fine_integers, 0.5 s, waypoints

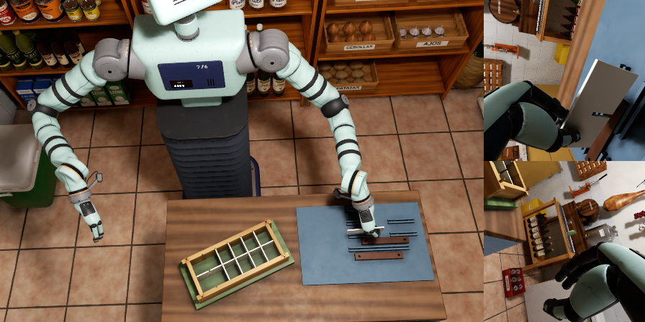R 475 -320 203, 39 -16 -91, 79 56 24, 24, tips 13 21 105, 18 57 105, 3 57 105. L 470 544 103, 0 51 -86, -100 0 0, 0, tips 13 -33 104, 18 -45 106, 4 -46 105. Base. Camera 910 164 1487, -45 -2 -89, 4 100 -4
47499,-31995,20276,13012,23771,671,2384,1251,2093,10457,1781,5740,10503,348,5735,10544,47042,54416,10312,-19125,19205,5276,0,1290,-3253,10438,1833,-4451,10555,361,-4572,10470,0,0,0

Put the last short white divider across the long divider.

47494,-31987,20286,13011,23771,670,2395,1248,2044,10454,1784,5735,10504,350,5737,10541,53042,40449,17530,-15264,22656,4637,0,1307,-4108,10141,1756,-3823,10325,353,-4343,10343,-4,7,2
